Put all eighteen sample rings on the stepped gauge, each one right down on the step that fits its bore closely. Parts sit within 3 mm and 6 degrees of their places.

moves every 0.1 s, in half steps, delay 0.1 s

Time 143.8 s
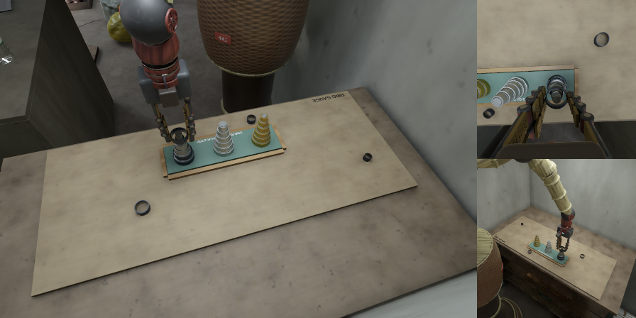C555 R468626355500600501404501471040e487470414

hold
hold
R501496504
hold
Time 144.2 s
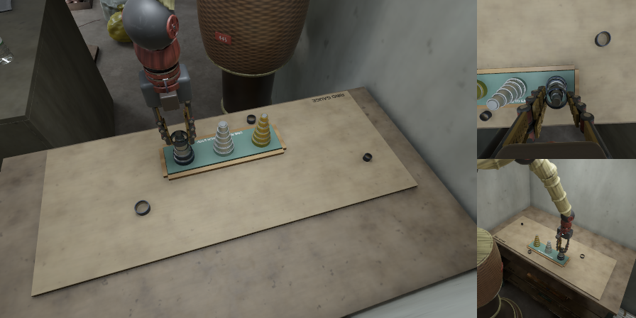C555 R468628355500600500404500471040e486472412

hold
R500510502
R498524502
R499526504
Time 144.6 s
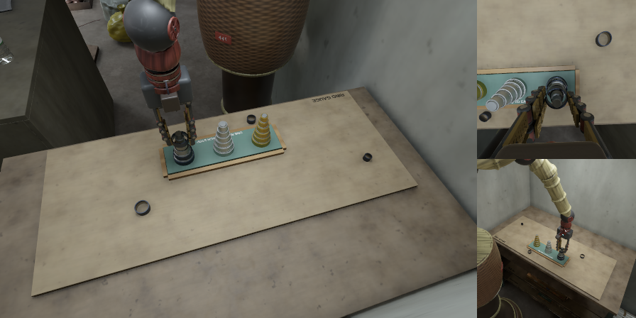C555 R468629355500600500404500471040e486473412

R499516504
R501508504
R501506504
R501506504
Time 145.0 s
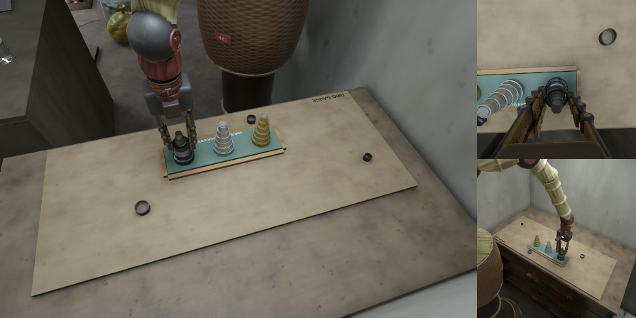C555 R468634355500600500404500471040e486476410

R501508504
R500512502
R500512502
R500510502
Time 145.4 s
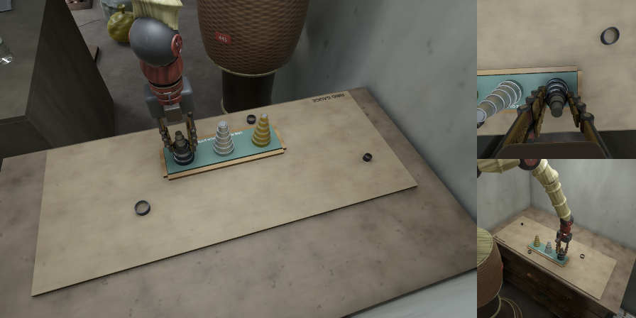C555 R468636355500600500404500471040e485478409

R501506504
R501502504
hold
hold
R501500504500500500511
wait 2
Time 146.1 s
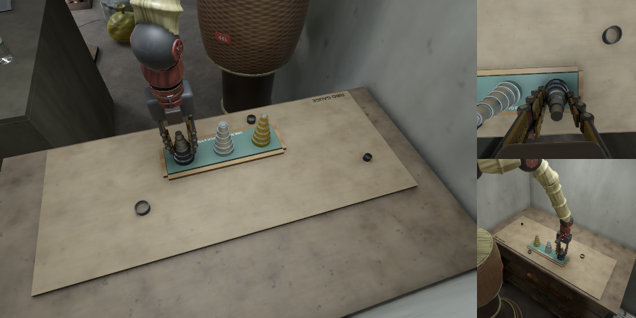C555 R468638355500600500404500471040e485479408

hold
hold
R498496502
hold
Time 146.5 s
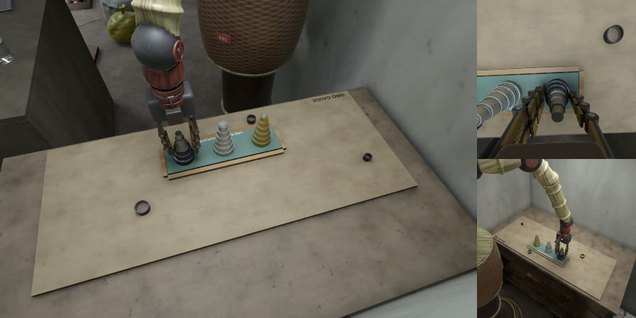C555 R468638355500600500404500471051e485480408

hold
R498486502
R500468502
R500442502
